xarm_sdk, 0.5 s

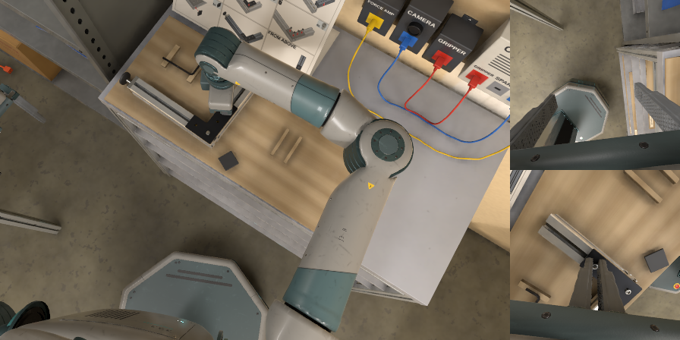R 615 -66 917, -1 0 -100, -100 -9 1, 9. L 421 332 1040, 0 0 -100, 91 -42 0, 128. Base. Camera 240 -182 1867, 24 2 -97, 15 -99 1
right.set_servo_cartesian([615.4, -66.0, 917.1, 179.7, -0.1, -85.1])
right.set_gripper_position(57)
left.set_servo_cartesian([421.5, 331.6, 1040.2, -179.8, 0.1, 64.9])
left.set_gripper_position(850)
base.move(0.0, 0.0, 0.0)

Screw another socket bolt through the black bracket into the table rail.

right.set_servo_cartesian([615.4, -65.8, 916.2, 180.1, -0.2, -157.6])
right.set_gripper_position(0)
left.set_servo_cartesian([421.4, 331.7, 1040.2, -179.8, 0.1, 64.9])
base.move(-0.2, 0.2, 0.0)
